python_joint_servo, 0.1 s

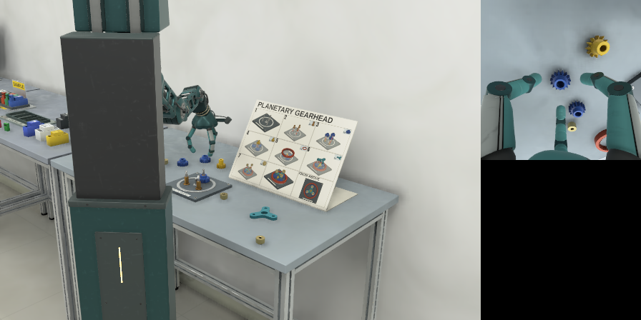R joints 9 48 47 -15 -58 -157, 676 -123 52, 0 0 -100, -87 48 0, 73, tips 0 -44 152, 39 22 153, -39 22 152. Torso joints 710. Base. Camera -1356 -342 745, 94 4 -34, 4 -100 1
arm.servo_j([0.163, 0.841, 0.823, -0.261, -1.012, -2.735])
arm.gripper.move(0.073)
arm.move_thumb(0.000, -0.044, 0.152)
arm.move_index(0.039, 0.022, 0.153)
arm.move_middle(-0.039, 0.022, 0.152)
torso.move(0.710)
base.move(0.000, 0.000, 0.000)

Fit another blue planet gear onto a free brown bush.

arm.servo_j([0.164, 0.849, 0.765, -0.269, -0.963, -2.720])
arm.gripper.move(0.060)
arm.move_thumb(0.000, -0.036, 0.152)
arm.move_index(0.031, 0.018, 0.153)
arm.move_middle(-0.031, 0.018, 0.152)
